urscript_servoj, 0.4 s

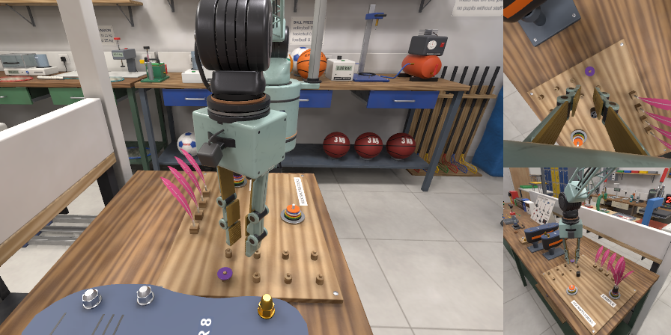R joints 6 59 68 1 54 31, 1002 -99 68, -2 1 -100, -60 -80 0, 34. Torso joints 167. Camera 1383 -77 411, -89 -1 -46, -2 100 0
servoj([0.1041, 1.0373, 1.1834, 0.0088, 0.9414, 0.5347])
rq_move(206)
set_torso([0.167])

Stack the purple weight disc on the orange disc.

servoj([0.1271, 1.1157, 1.0450, 0.0009, 0.9783, 0.5160])
